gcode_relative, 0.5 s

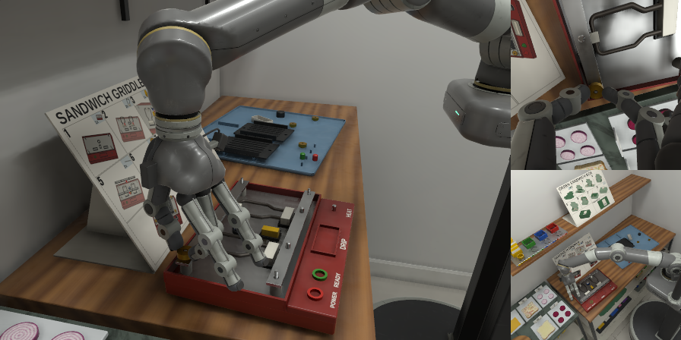R 611 519 945, 0 0 -100, -93 36 0, 17, tips 0 -21 175, 30 116 164, 0 19 177, -30 116 164. Base. Camera 403 980 1301, 20 -89 -42, -97 -23 3

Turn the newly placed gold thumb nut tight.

G91 G1 X-0.4 Y0.3 Z0.1 A0.0 B0.0 C-54.7 S2.8
M100 (thumb) 0.0 -5.9 3.1
M100 (index) 0.0 -5.7 3.9
M100 (middle) 0.0 9.1 4.1
M100 (ring) 0.0 -5.5 3.4
